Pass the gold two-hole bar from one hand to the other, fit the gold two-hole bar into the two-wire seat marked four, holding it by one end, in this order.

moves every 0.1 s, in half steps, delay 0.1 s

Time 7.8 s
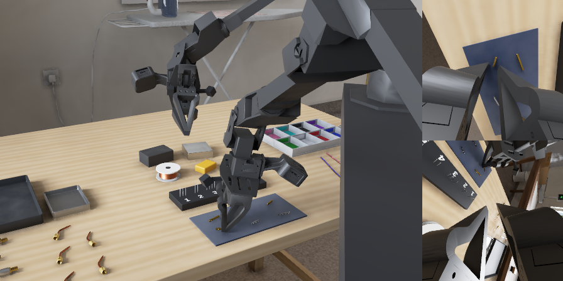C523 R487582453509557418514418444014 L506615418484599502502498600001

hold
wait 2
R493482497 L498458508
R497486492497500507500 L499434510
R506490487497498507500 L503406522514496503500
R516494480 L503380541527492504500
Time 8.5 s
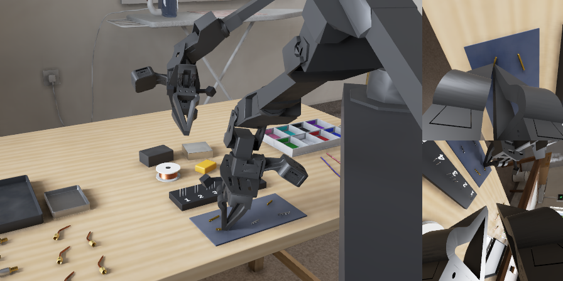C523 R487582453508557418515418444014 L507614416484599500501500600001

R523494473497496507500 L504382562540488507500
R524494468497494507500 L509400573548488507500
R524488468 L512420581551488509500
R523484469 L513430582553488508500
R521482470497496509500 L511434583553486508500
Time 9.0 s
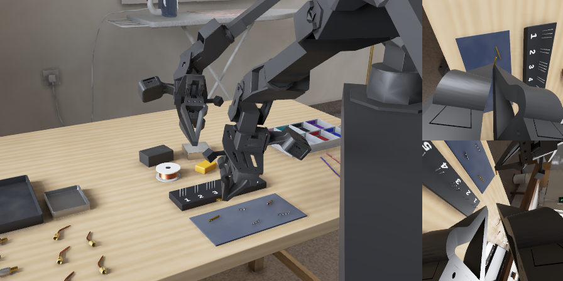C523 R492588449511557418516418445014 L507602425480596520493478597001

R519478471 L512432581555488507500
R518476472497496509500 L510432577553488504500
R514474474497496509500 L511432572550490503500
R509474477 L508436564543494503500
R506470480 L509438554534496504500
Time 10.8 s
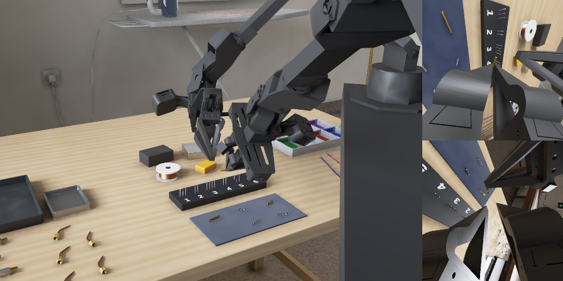C523 R500591442512556418519417447014 L509596441472581552483442580001

R515516476497498499500
R510506482497498499500
hold
hold
hold
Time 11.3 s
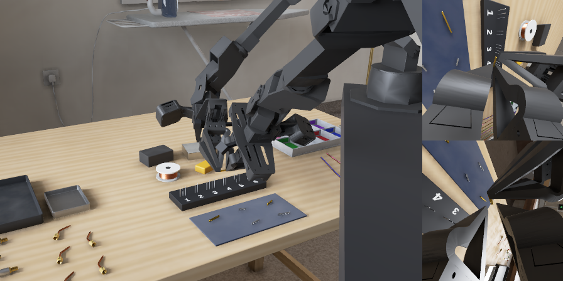C523 R502595439514555418518417447014 L509596441472581552483442580001

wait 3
R497482492
R495476489
R494470487
R493466485
hold
hold
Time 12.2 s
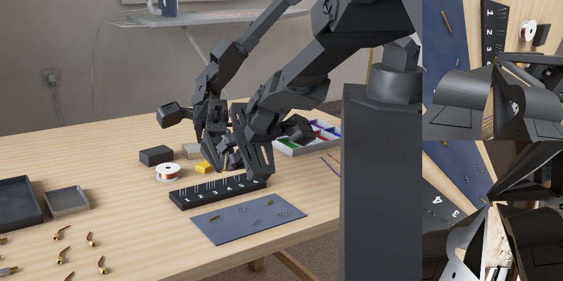C523 R503595439515555418516417447014 L509596441472581552483442580001

R486464490
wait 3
R486466490
hold
hold
R486466490498500508486
hold
hold
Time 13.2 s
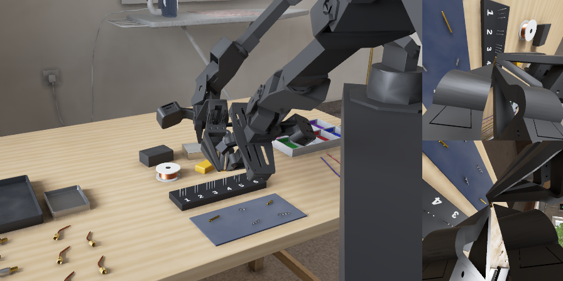C523 R503595439515555418516417447003 L509596441472581552483442580001

hold
hold
hold
L504458517510502501513
hold
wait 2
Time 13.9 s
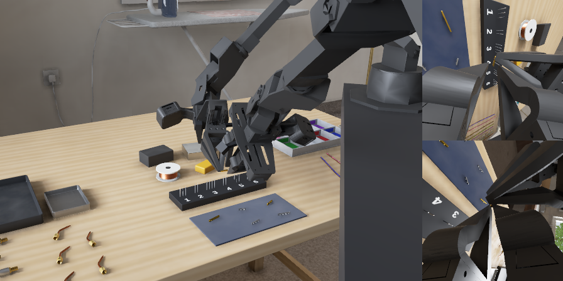C523 R503595439515555418516417447003 L509596441473580553483442580014

hold
L502458513
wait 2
R481464493502498511500 L505450511
R477464498509496513500 L510444508
R476464504520494520500 L518432502
R478462510529494526500 L524420501508500502500
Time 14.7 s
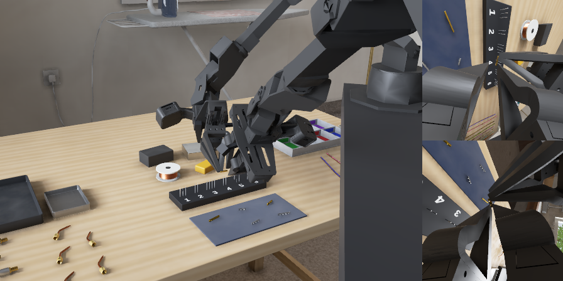C523 R503596440515562423518422441003 L510596440473581552483443580014

R482462512537492531500 L532414498509500503500
R487464513540490532500 L534414497509498506500
R494470513543490529500 L536416496508498509500
R495470515543488529500 L534420494510496512500
R496470517542488528500 L534424494509494513500
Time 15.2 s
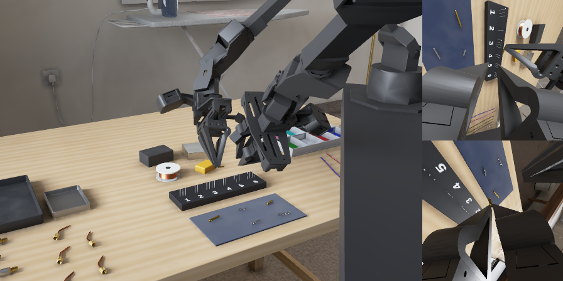C523 R502596444508583445533445423003 L516588436468580551482442579014

R495470518542488528500 L532426494508494516500
R495472518544488527500 L528430496508494516500
R495474518544486527500 L526432495509494518500
R496476517542484525500 L524434496509494518500
R495480518541484523500 L522434497509494518500
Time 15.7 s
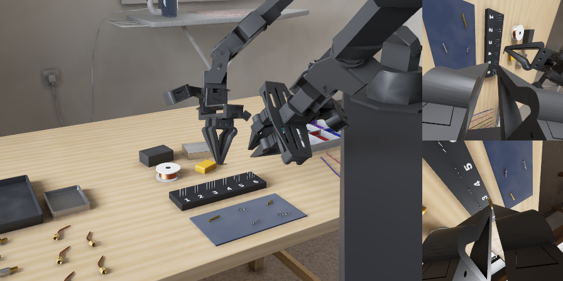C523 R503597449502595470543472414003 L520584433458576549483440578014

R493484519540486522500 L522434497510494515500
R492490517537488521500 L522436500510494515500
R490500514531488518500 L517440501510496512500
R489510509524490515500 L514444503509498511500
R492512505 L510450505
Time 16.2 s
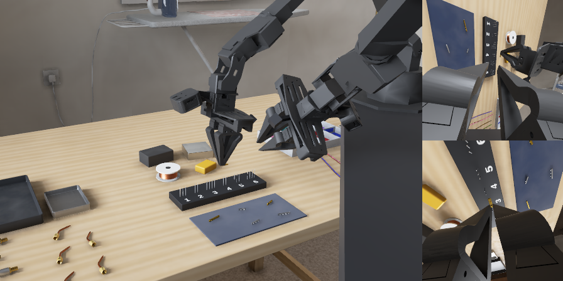C523 R503600453494600495551499414003 L524581431450572548485438577014

L507452507509500503500
hold
hold
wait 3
R496498498
R497506502
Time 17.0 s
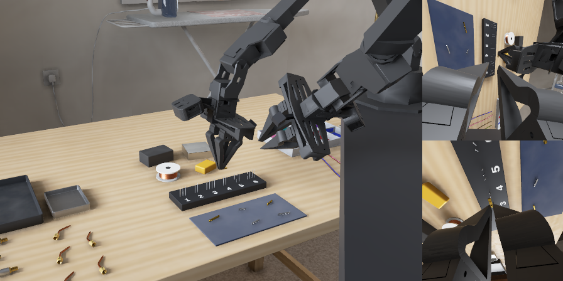C523 R503602454492600498553502415003 L524580431449571548486438577014

R499512506
R498514511
R497508509
R494502509
hold
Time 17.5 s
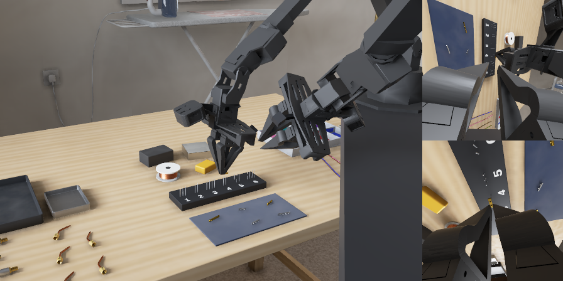C523 R504605455492600498553502415003 L524580431449571548486438577014

hold
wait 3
R490492492
R487490484
R486488483
hold
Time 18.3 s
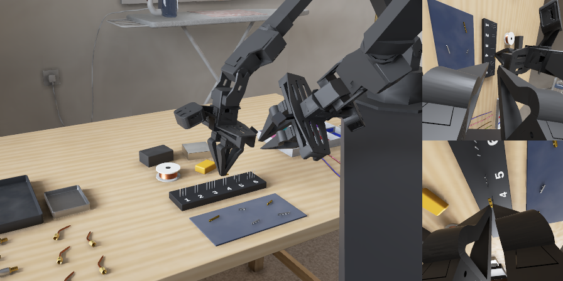C523 R504606455493600499552502415003 L524580431449571548486438577014

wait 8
R488486489
L505458511
hold
R488486489
hold
hold
hold
hold
hold
R488488489
hold
hold
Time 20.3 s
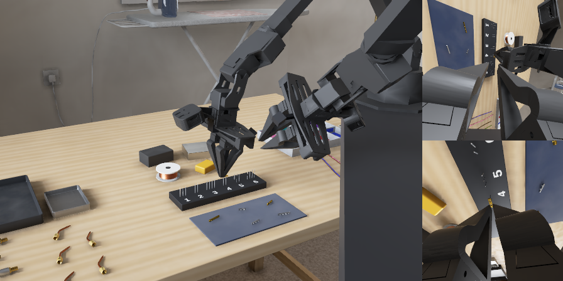C523 R504607455493600499553502415003 L524580431449571548486438577014

hold
hold
hold
L505458511
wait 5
R488492489
R488500489
R488504489
R488506489
R486504490
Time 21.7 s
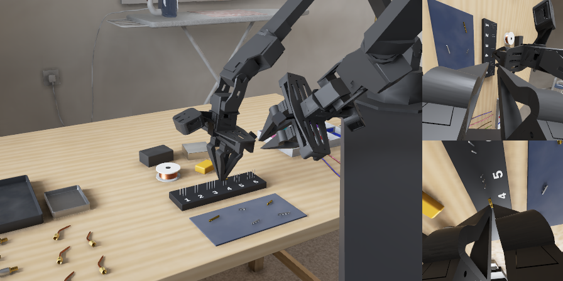C523 R504609455493600499553502415003 L524580431449571548486438577014

R485504488
hold
hold
R486488490
hold
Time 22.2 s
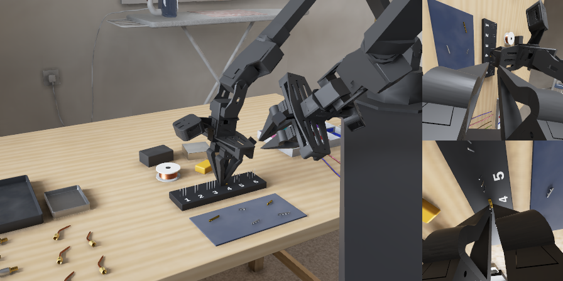C523 R504612455493600499553503415003 L524580431449571548486438577014

hold
hold
hold
hold
R486488490499500506513
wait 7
R491466489
R491440489
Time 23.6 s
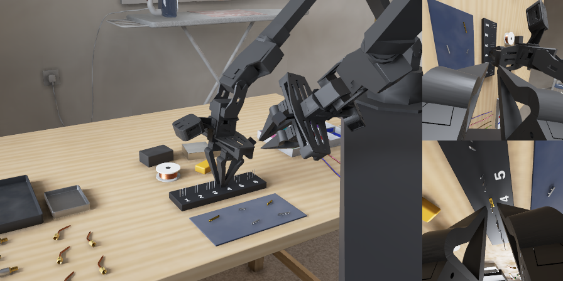C523 R503612455493600499553503415016 L524580431449571548486438577014

R492404491496500505500
R491368494
R503354512
R518362536
R530382557
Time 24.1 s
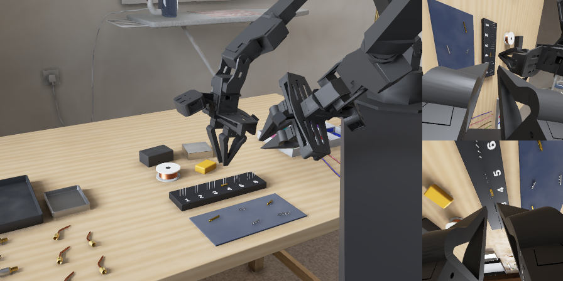C523 R506595456493600499553503415016 L524580431449571548486438577014

R532402567
R529420562
R523436550
R512450530
hold
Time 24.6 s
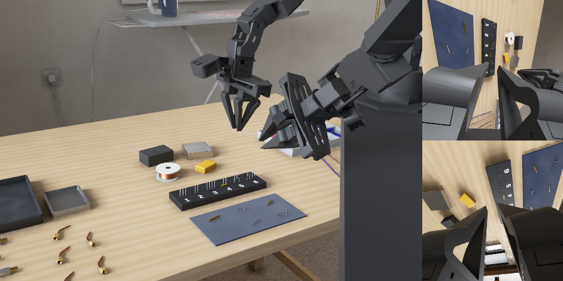C523 R512584467493600499553503415016 L524580431449571548486438577014

hold
R496474501
hold
hold
hold
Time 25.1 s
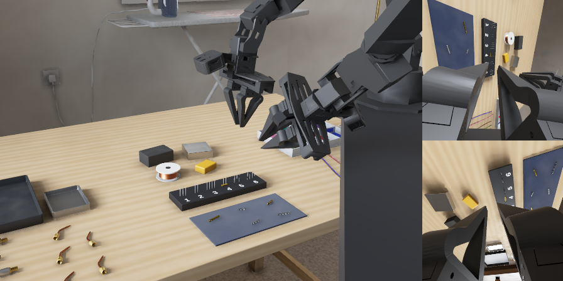C523 R513584468493600499553503415016 L524580431449571548486438577014

hold
hold
hold
hold
hold
